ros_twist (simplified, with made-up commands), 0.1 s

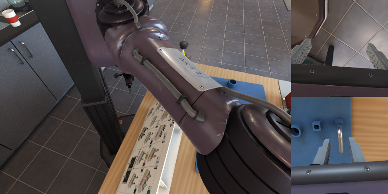R 422 -454 906, 0 0 -100, -45 -89 0, 36. L 60 329 544, 0 0 -100, 0 100 0, 110. Base. Camera 58 -538 1478, 9 62 -78, 98 -19 -3

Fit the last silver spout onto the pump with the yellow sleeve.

right_twist: {linear: {x: 0.000, y: 0.000, z: 0.000}, angular: {x: 0.00, y: 0.00, z: 0.00}}
right_gripper: {position: 0.036}
left_twist: {linear: {x: 0.000, y: 0.000, z: 0.000}, angular: {x: 0.00, y: 0.00, z: 0.00}}
left_gripper: {position: 0.110}
cmd_vel: {linear: {x: 0.000, y: 0.000}, angular: {z: 0.00}}
